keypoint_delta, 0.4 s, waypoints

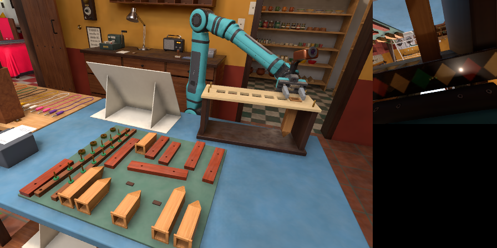R 438 255 754, -23 15 -96, 97 0 -23, 48. Base. Camera 1248, 2 47 88, 100 -4 0

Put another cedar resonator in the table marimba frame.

R496470496496503503496504501
